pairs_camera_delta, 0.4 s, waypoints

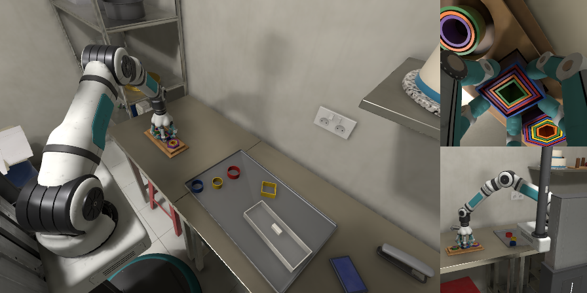R -296 -61 1144, -3 72 69, 68 52 -52, 55, tips 0 -36 146, 32 -11 146, 21 29 146, -20 29 146, -33 -10 146. Base. Camera 1595, 3 -72 -69

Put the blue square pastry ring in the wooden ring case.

position x=+0 y=+2 z=+2 rotation rx=-0.1 ry=+0.0 rz=+0.5 grip=+3 thumb thumb_x=+0 thumb_y=-1 thumb_z=+0 index index_x=+1 index_y=+0 index_z=+0 middle middle_x=+1 middle_y=+1 middle_z=+0 ring ring_x=-1 ring_y=+1 ring_z=+0 little little_x=-1 little_y=+0 little_z=+0 | base forward=+0 left=+0 turn_left=+0.0
